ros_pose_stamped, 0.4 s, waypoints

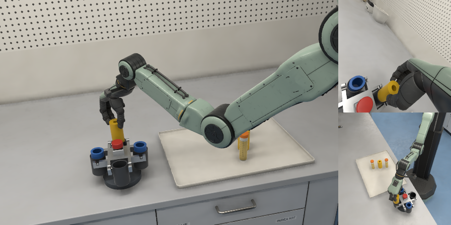R 813 19 1095, 0 0 -100, 99 -12 0, 36, tips 20 27 149, 31 82 150, 8 83 150, -13 52 68. Base. Camera -63 707 1686, 59 -66 -46, -77 -63 -7
pose: {position: {x: 0.8127, y: 0.0186, z: 1.0953}, orientation: {x: -0.748, y: -0.664, z: 0.001, w: 0.000}}
gripper: {position: 0.0364}
thumb: {thumb_x: 0.0196, thumb_y: 0.0269, thumb_z: 0.1487}
index: {index_x: 0.0315, index_y: 0.0822, index_z: 0.1501}
middle: {middle_x: 0.0081, middle_y: 0.0827, middle_z: 0.1499}
ring: {ring_x: -0.0134, ring_y: 0.0522, ring_z: 0.0675}
base: {forward: 0.0000, left: 0.0000, turn_left: 0.000}

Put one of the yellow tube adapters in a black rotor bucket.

pose: {position: {x: 0.8139, y: 0.0193, z: 1.0512}, orientation: {x: -0.746, y: -0.666, z: -0.001, w: -0.002}}
gripper: {position: 0.0224}
thumb: {thumb_x: 0.0215, thumb_y: 0.0468, thumb_z: 0.1446}
index: {index_x: 0.0292, index_y: 0.0716, index_z: 0.1481}
middle: {middle_x: 0.0079, middle_y: 0.0739, middle_z: 0.1471}
ring: {ring_x: -0.0134, ring_y: 0.0523, ring_z: 0.0676}
base: {forward: 0.0006, left: 0.0000, turn_left: 0.000}
